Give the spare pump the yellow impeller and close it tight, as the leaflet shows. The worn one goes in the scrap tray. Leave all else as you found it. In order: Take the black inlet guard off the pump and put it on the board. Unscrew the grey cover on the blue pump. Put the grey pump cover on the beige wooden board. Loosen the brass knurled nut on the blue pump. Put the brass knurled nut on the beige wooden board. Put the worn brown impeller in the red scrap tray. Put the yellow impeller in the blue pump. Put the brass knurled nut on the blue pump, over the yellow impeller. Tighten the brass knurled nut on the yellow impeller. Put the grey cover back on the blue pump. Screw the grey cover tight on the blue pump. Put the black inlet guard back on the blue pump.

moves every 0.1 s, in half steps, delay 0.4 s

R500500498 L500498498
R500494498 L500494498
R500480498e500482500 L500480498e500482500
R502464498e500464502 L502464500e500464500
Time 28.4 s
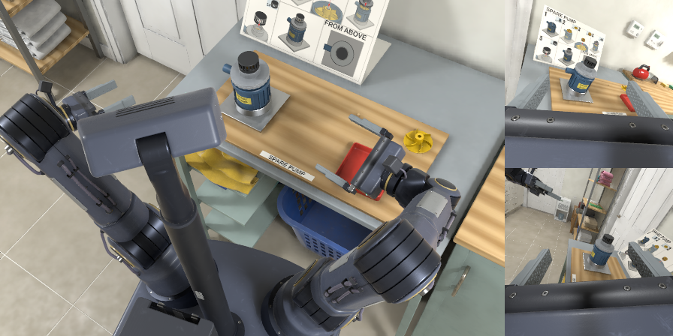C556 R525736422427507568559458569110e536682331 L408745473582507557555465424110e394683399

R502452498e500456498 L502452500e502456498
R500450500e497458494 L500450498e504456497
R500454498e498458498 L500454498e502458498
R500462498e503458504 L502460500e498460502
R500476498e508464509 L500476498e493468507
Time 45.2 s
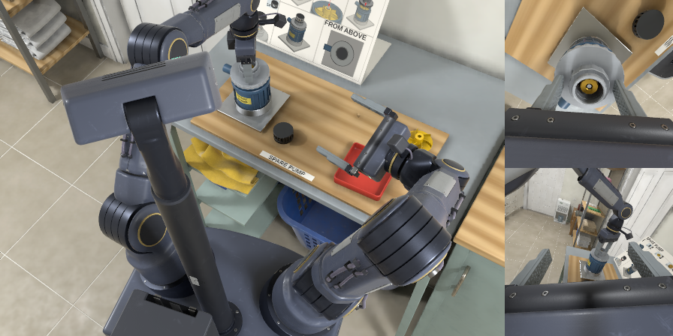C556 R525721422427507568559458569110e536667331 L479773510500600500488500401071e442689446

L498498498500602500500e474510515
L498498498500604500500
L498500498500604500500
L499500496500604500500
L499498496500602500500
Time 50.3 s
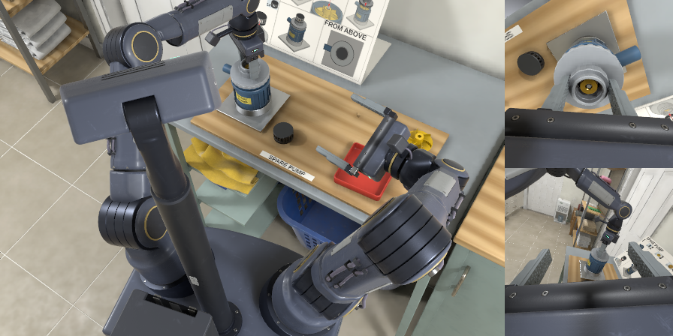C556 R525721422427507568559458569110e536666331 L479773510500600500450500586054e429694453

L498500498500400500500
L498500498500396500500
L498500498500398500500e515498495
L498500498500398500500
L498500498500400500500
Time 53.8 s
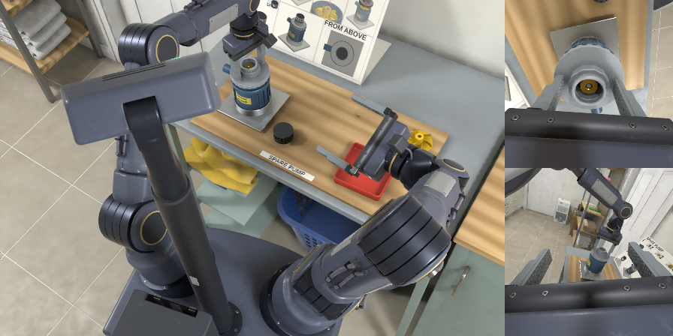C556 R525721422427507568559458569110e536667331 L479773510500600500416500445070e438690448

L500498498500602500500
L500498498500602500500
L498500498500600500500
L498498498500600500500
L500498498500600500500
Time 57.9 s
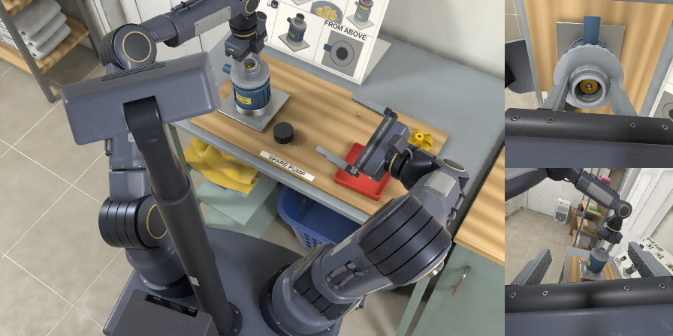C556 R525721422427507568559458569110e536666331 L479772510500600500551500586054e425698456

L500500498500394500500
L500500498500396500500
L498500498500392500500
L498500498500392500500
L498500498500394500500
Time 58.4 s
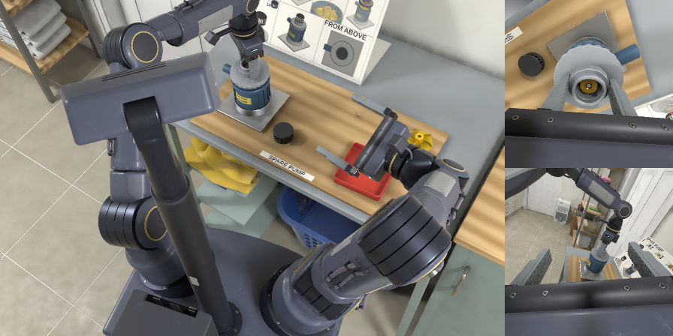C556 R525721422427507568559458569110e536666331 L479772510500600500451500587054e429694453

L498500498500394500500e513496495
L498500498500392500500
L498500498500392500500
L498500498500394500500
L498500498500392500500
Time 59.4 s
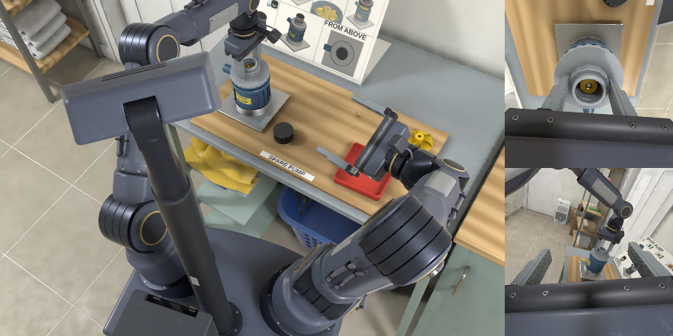C556 R525721422427507568560458569110e536666331 L479772510500600500445500417054e439689447

L498494498500392500500
L498494498500400500500
L500496498500436500500
hold
L500498498500498500500
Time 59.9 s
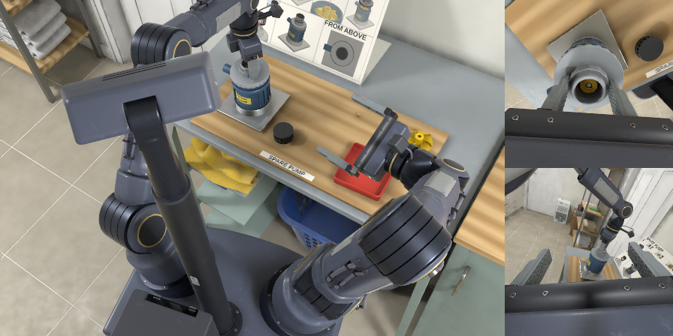C556 R525721422427507568560458569110e536666331 L479772510500600500542500409054e445688444

hold
L498492498500502500500
L498472498500506500500
L504452497500510500500e489492496
L523452491500518500500
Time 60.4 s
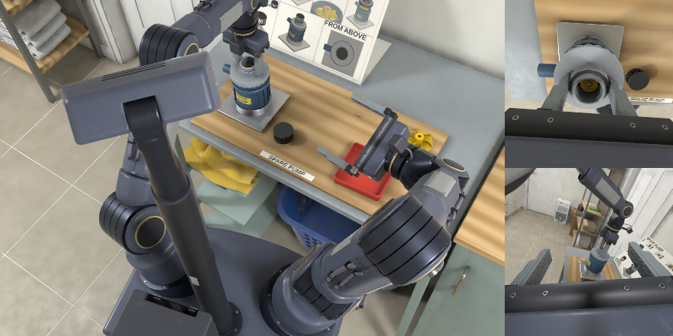C556 R525721422427507568559458569110e536666331 L479771510500600500580500440054e448688442

L542464486500526502500
L565482479500530502500
L579494476498534500500
L585500475500536500500
L583500476500534500500
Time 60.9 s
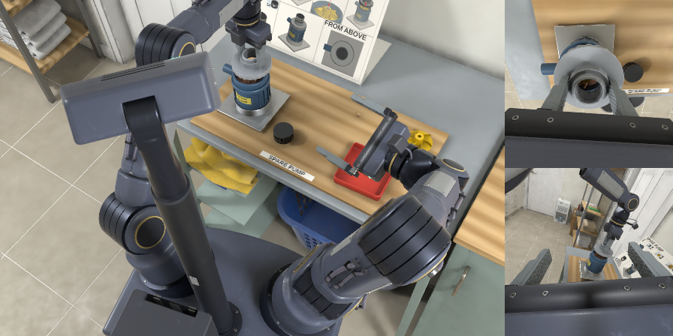C556 R525721422427507568559458569110e536666331 L483763509500600500573500432054e447686441

L581504476500534498500
L570512480500534498500
L558526483500534498500
L544540485500534500500
L529554490500534500500
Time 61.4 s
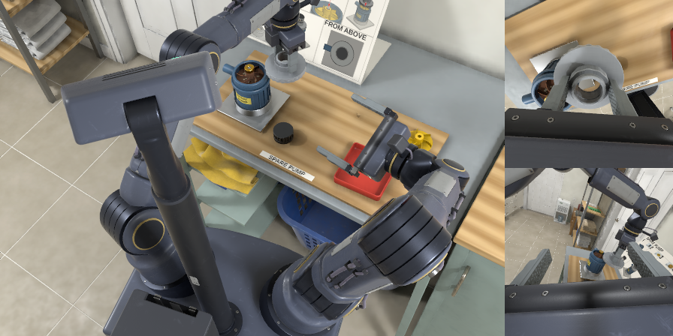C556 R525721422427507568560458569110e536666331 L505762503499600500547500412054e458691441

L517566493502534498500
L505578495500536498500
L500584498500536500500
L496582501500532500500
L497576496500530498500
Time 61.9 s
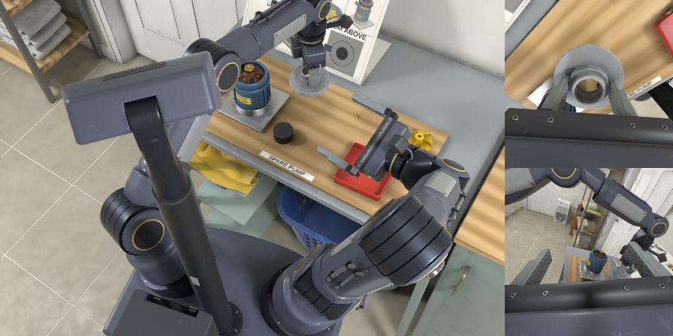C556 R525721422427507568560458569110e536666331 L518773499499600499516500401054e466699442

L497556496502524498500
L498540498502516500500
L498520498500508500500
hold
hold
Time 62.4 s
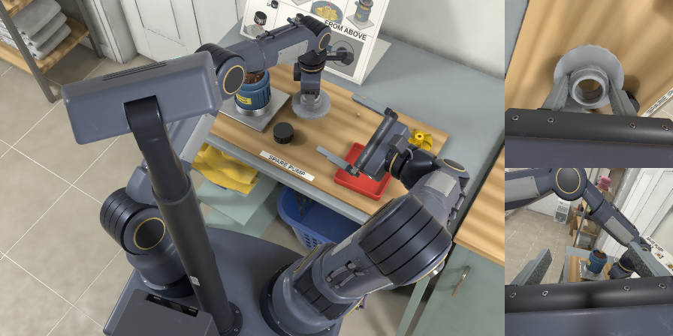C556 R525721422427507568560458569110e536666331 L519795498500600499484499401054e468706446

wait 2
L498506498
L498514498
L498516500
L498512500
L498506498
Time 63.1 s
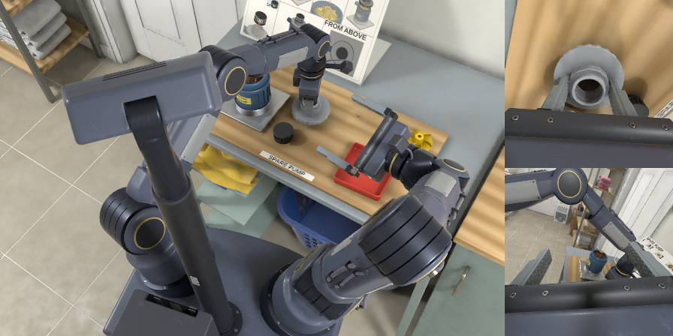C556 R525721422427507568560458569110e536666331 L519799498500600500479500402054e468708447

L498502498502500500522
L498500498
hold
hold
hold
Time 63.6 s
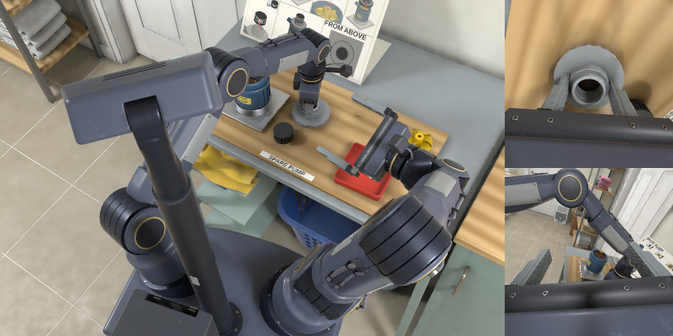C556 R525721422427507568560458569110e536666331 L519803498500600500479500402054e469710448

hold
hold
hold
L498470498500508500500
L498440498500514500466
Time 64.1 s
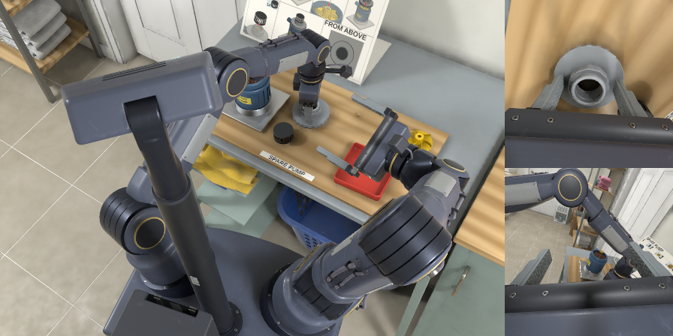C556 R525721422427507568560458569110e536666331 L519803498500600500479500402076e469710448

L500422498500520498500
L500420498498526500500
L498420500500532500500
L496428499500534500500
L494434499500534500500
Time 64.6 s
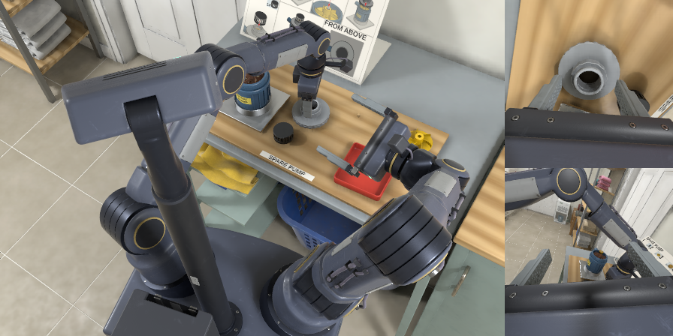C556 R525721422427507568559458569110e536666331 L519795498500600500472500404076e468707447

L490438502500534500500
L480444504500534500500
L471456506500534500500e473486507
L457464508500534500500
L445476513498534500500
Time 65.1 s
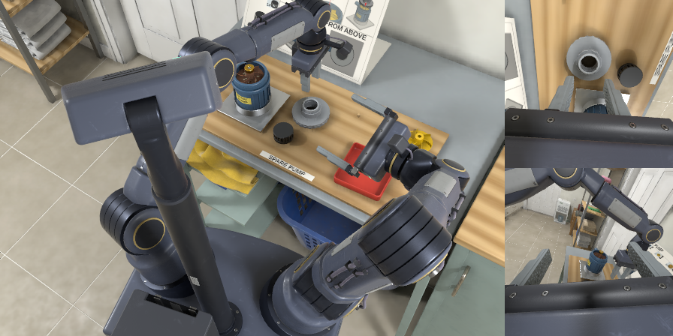C556 R525721422427507568560458569110e536666331 L518775499500600500444500417042e464700445

L434484517498534500500
L426490518500534500500
L420496518500534500500
L420500520500534500500
L420500520500532500500
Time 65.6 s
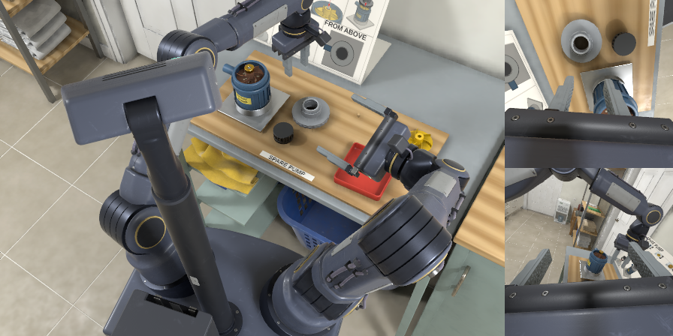C556 R525721422427507568559458569110e536666331 L508765502500600500420500440042e455695445

L426500518500528500500
L441500513500524500500
L459500508500518500500
L478500504
hold
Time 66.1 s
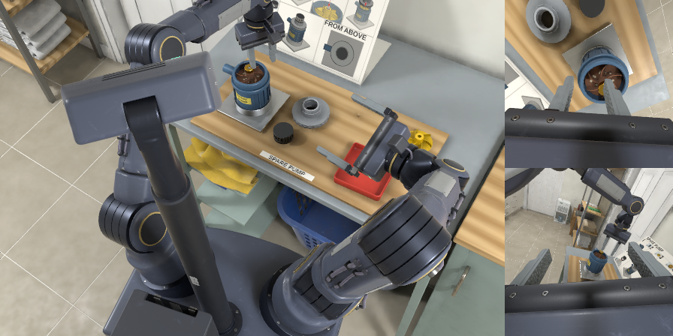C556 R525721422427507568559458569110e536666331 L486765508500600500405500468042e441690447

hold
hold
L500504498500510500500
L500512498500520500500
L497518496502524502500
L499518496502526502500
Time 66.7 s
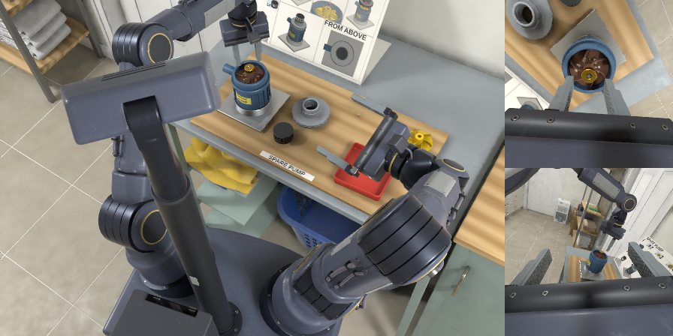C556 R525721422427507568560458569110e536666331 L479765510500600500402500478042e435689448

L500514498500522500500
L500512498500516500500
L498516498500508500500
L498516498
L498510498
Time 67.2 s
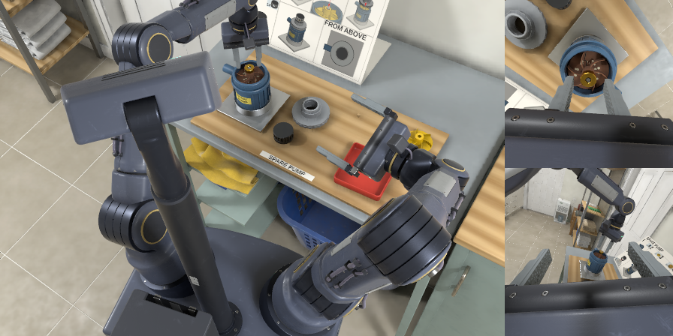C556 R525721422427507568559458569110e536666331 L479768510500600500400500495042e435690448

hold
hold
L500498498500500500460
L500498498500500500460
L500498498500500500460
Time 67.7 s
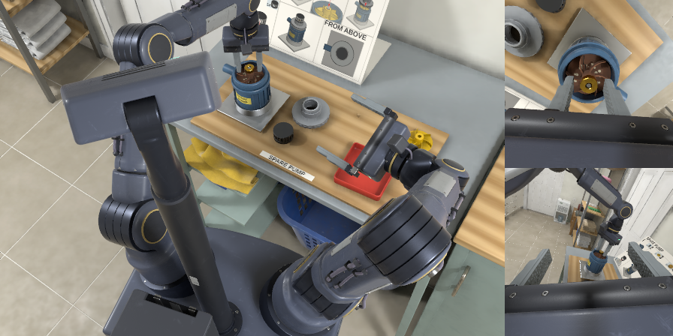C556 R525721422427507568559458569110e536666331 L479773510500600500400500503042e435691450

hold
L498498498502500500469
hold
hold
hold
hold
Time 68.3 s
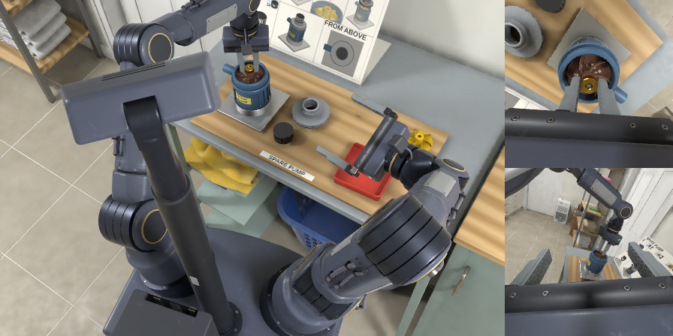C556 R525721422427507568559458569110e536666331 L479772510499600500400499503024e435691450

hold
L500500498500460500500
L500500498500418500500
L500498498500406500500
L498498498500402500500
L498498498500404500500e513496493
L498498498502402500500
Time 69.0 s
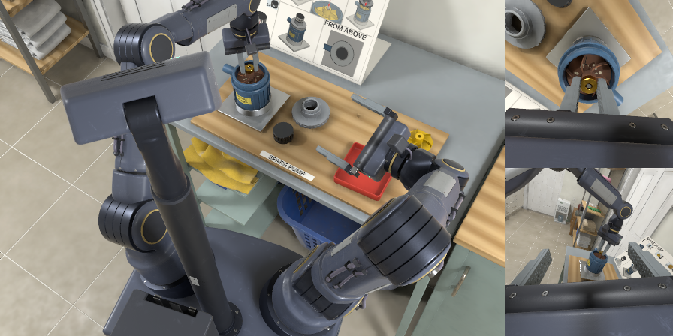C556 R525721422427507568559458569110e536666331 L479773510500600500402500482023e435691449

L498498498502402500500
L498498498500404500500
L498498498500404500500
L498498498502402500500
L498498498502404500500
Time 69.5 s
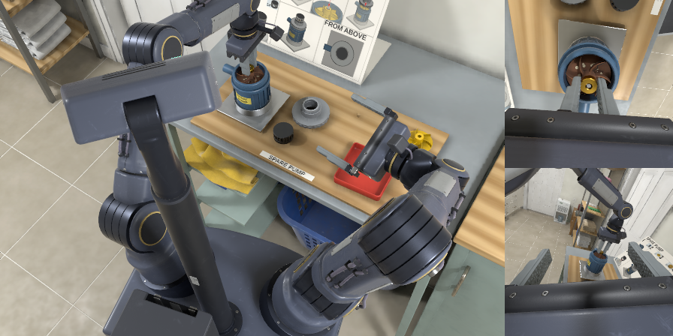C556 R525721422427507568559458569110e536666331 L479772510500600500455500411022e440689447

L498498498500404500500
L498498498500404500500
L498498498502412502515
L498498498500444502514
L498498498500482500500
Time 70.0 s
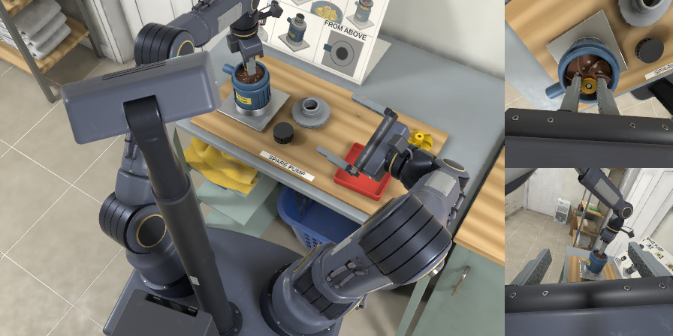C556 R525721422427507568560458569110e536666331 L479772510500600500545500410022e446688444

hold
hold
hold
hold
hold
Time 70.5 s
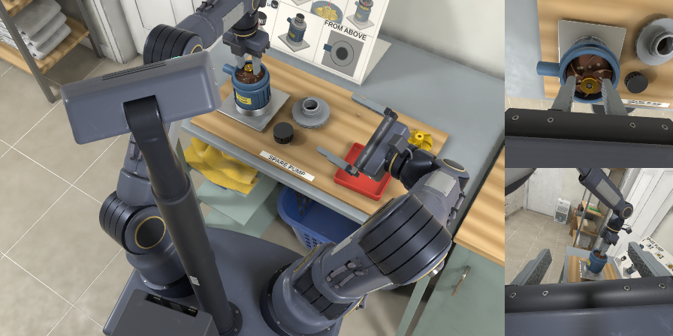C556 R525721422427507568559458569110e536666331 L479772510500600500584500445036e450688442

L500500498500546500500
L500500498500590500500e474502513
L498498498500604500500
L498498498500606500500
L500498498500606500500
L498498498500606500500
L498498498500606500500
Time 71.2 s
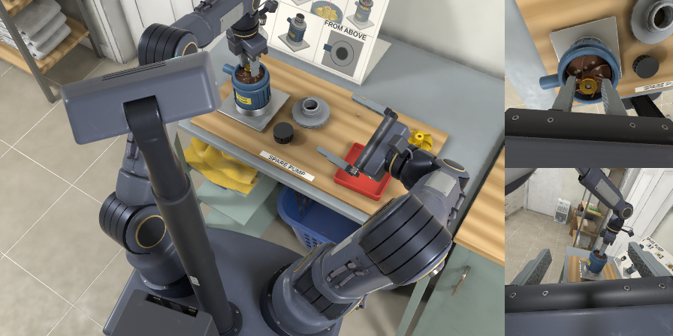C556 R525721422427507568559458569110e536666331 L479773510500600500552500415036e448688443

L498500498500606500500
L498500498498606500500
L500498498498608500500
L500498498500608500500
L498498498500606500500
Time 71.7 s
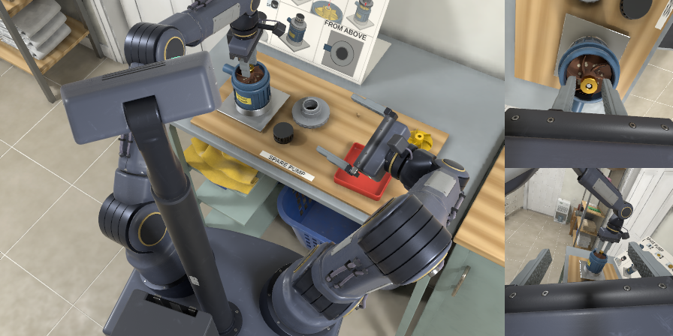C556 R525721422427507568559458569110e536666331 L479772510500600501454500411036e441689446

L498498498500608500500
L500500498500608500500
L500500498500606500500e476514515
L500500498500604500500
L498498498500606500500
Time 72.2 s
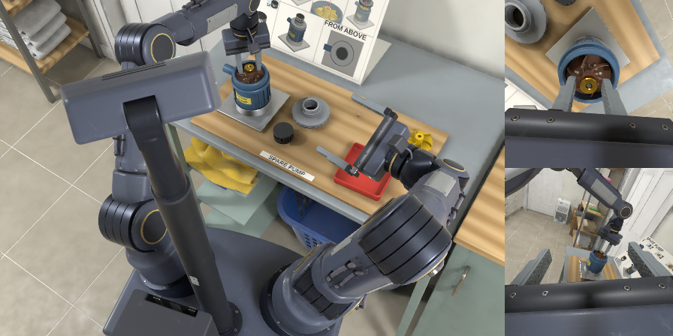C556 R525721422427507568559458569110e536666331 L479772510500600500400500492036e436690449

L498498498500608500500
L498500498500608500500
L500500498500606500500
L500498498500606500500
L500498498500608500500
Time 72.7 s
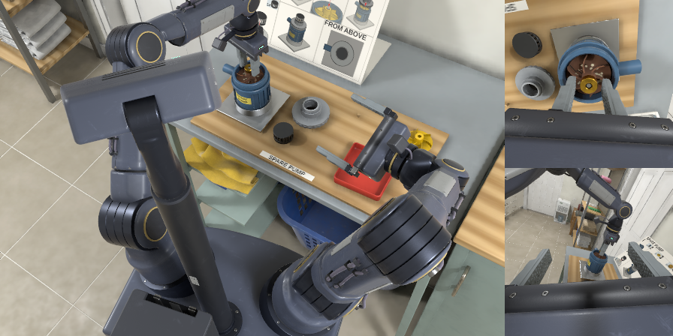C556 R525721422427507568559458569110e536666331 L479772510500600501441500581036e430693452

L500500498500608500500
L500500498500606500500
L498498498500608500500
L498498498500608500500e484518511
L498500498500608500500
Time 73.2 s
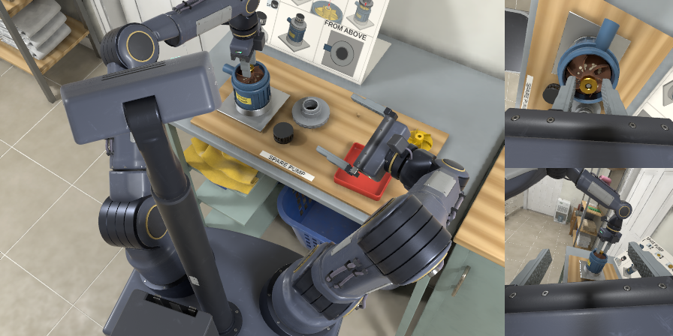C556 R525721422427507568559458569110e536666331 L479773510500600500538500592036e426696455

L500500498500598500500
L500498498500560500500
L500498498502522500500
hold
L500498498500500500464
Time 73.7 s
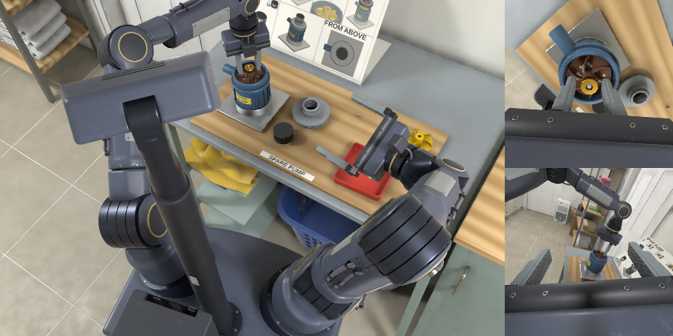C556 R525721422427507568559458569110e536666331 L479773510500600500599500517036e422701458

hold
hold
hold
hold
hold
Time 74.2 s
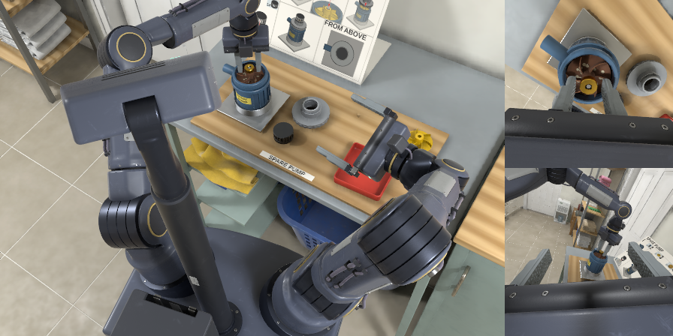C556 R525721422427507568559458569110e536666331 L479773510500600500600500498036e422701458

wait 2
L500498498500454500500
L500498498500410500500
L500498498500394500500
L500498498500394500500
L500498498500394500500e511490492
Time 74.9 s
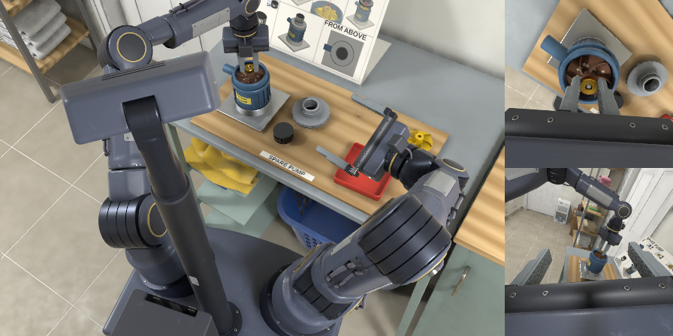C556 R525721422427507568559458569110e536666331 L479773510500600500600500503023e422701458

L500498498502392500500
L500498498502392500500
L500498498500396500500
L500498498500394500500
L500498498500396500500
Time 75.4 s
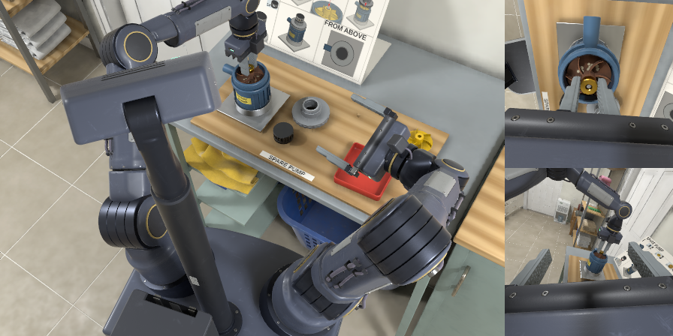C556 R525721422427507568559458569110e536666331 L479773510500600500551500586023e425698456

L500498498500396500500e513494493
L500498498500394500500
L500498498500392500500
L500498500500394500500
L500498500500394500500
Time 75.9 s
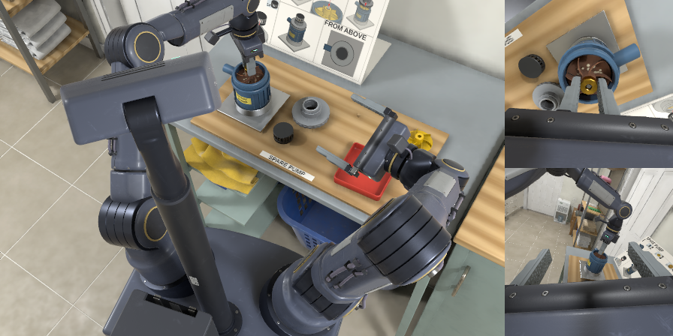C556 R525721422427507568559458569110e536666331 L479773510500600500454500589023e429694453

L500498500502394500500
L500498500502396500500
L498498500500394500500
L498498500500394500500
L498498498502392502500
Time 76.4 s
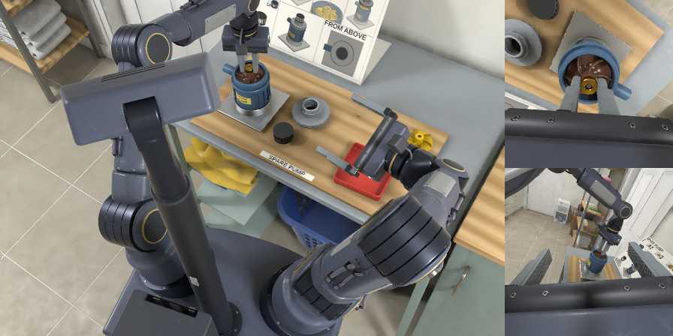C556 R525721422427507568559458569110e536667331 L479773510500600499400500507023e434692450

L498498498502394502500e517494493
L498498498500396500500
L498498498500392500500
L498498498500392500500
L498498498500394500500
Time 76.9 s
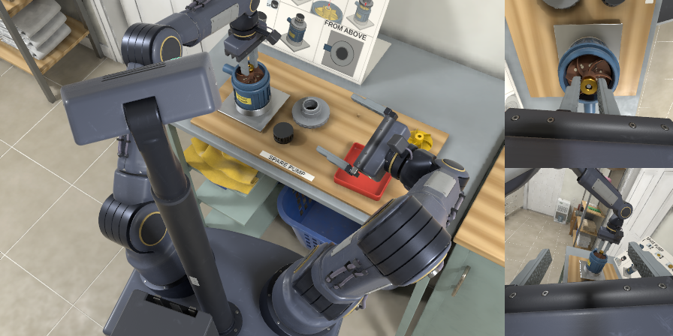C556 R525721422427507568560458569110e536667331 L479773510500600500441500419023e439689447

L498498498500394500500
L498498498500392500500
L498498498500400500515
L498498498500440500513
hold
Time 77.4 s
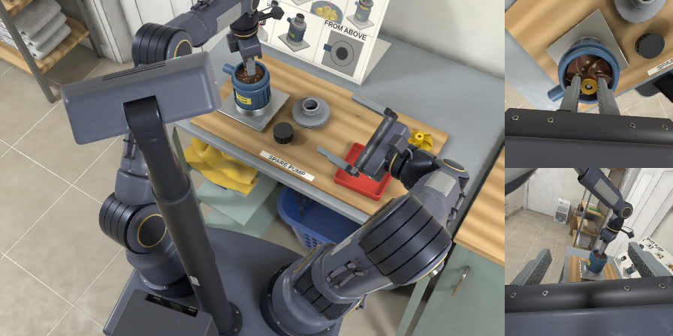C556 R525721422427507568560458569110e536666331 L479772510500600500538500408023e445688444

hold
hold
hold
hold
hold
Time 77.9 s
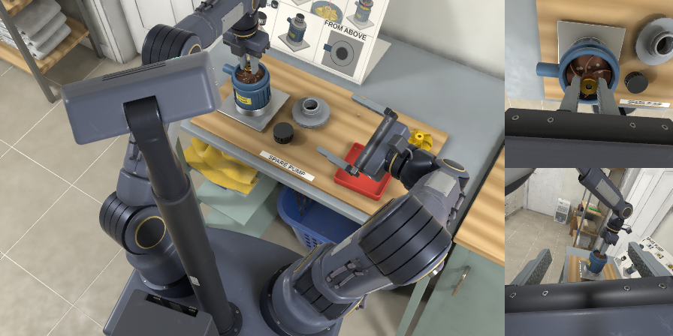C556 R525721422427507568559458569110e536666331 L479772510500600500583500444029e449688442

L500498498500544500500
L500498498500590500500
L498498498500606500500
L498498498500606500500
L498498498500606500500
L498500498500606500500
L500500498500606500500e472506516
